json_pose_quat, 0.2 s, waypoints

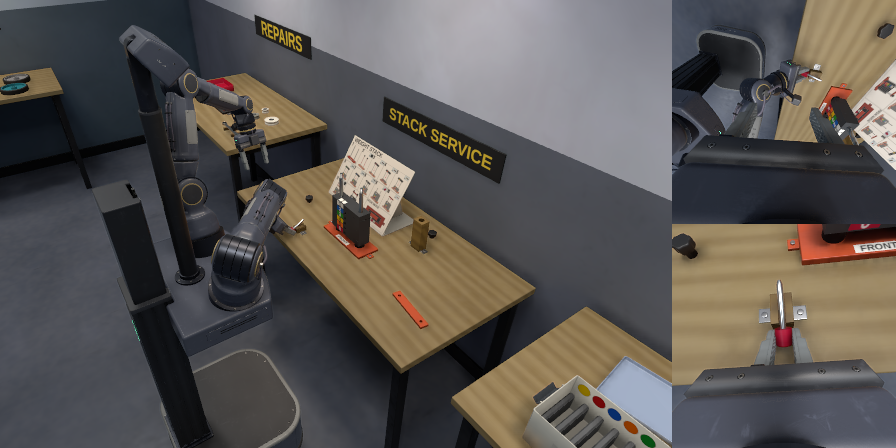R 471 292 736, 69 0 -72, 0 -100 0, 22. L 384 374 1046, 3 -30 -95, 100 9 0, 76. Base. Camera -243 -1134 1897, 45 68 -58, 83 -55 0
{"right": {"position": [0.471, 0.292, 0.736], "rotation": [0.001, 0.927, 0.000, 0.374], "gripper": 0.022}, "left": {"position": [0.384, 0.374, 1.046], "rotation": [0.112, 0.665, 0.731, -0.101], "gripper": 0.076}, "base": [0.000, 0.000, 0.000]}

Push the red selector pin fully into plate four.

{"right": {"position": [0.471, 0.292, 0.750], "rotation": [0.001, 0.928, 0.000, 0.373], "gripper": 0.018}}
